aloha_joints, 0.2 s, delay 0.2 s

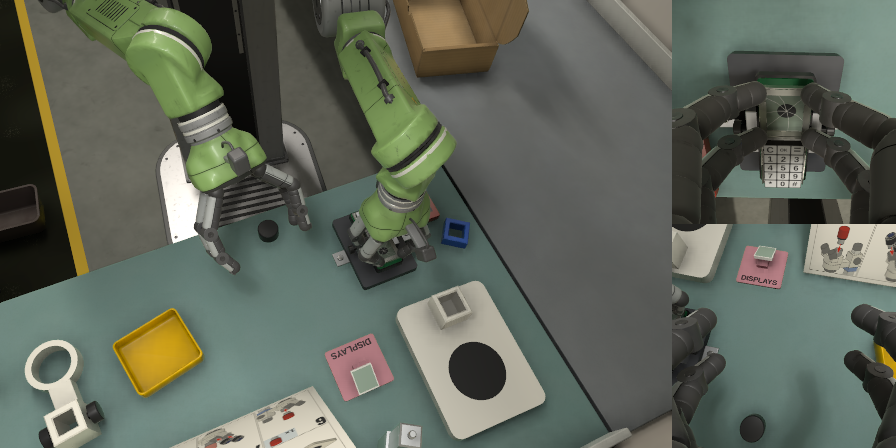R joints -26 -41 68 82 17 -76 118, 518 -11 164, 66 23 -72, 33 -94 0, 90, tips 18 -53 146, 18 53 146, -18 53 146, -18 -53 146. L joints -4 1 38 67 48 -132 149, 522 171 56, 0 0 -100, 12 -99 0, 22, tips 18 18 145, 18 -20 146, -18 -20 146, -18 21 146. Torso joints 705. Base. Camera 843 -41 792, -45 18 -88, 29 96 5
[-0.063, 0.013, 0.658, 1.163, 0.841, -2.306, 2.597, 0.18, 0.018, 0.018, 0.145, 0.018, -0.020, 0.146, -0.018, -0.020, 0.146, -0.018, 0.021, 0.146, -0.445, -0.717, 1.187, 1.429, 0.289, -1.334, 2.062, 0.72, 0.018, -0.053, 0.146, 0.018, 0.053, 0.146, -0.018, 0.053, 0.146, -0.018, -0.053, 0.146, 0.705, 0.000, 0.000, 0.000]

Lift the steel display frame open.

[-0.064, 0.002, 0.686, 1.167, 0.857, -2.334, 2.617, 0.06, 0.018, 0.005, 0.140, 0.018, 0.003, 0.137, -0.018, 0.003, 0.136, -0.018, -0.003, 0.137, -0.445, -0.715, 1.186, 1.427, 0.289, -1.333, 2.061, 0.72, 0.018, -0.053, 0.146, 0.018, 0.054, 0.146, -0.018, 0.054, 0.146, -0.018, -0.054, 0.146, 0.706, 0.000, 0.000, 0.000]
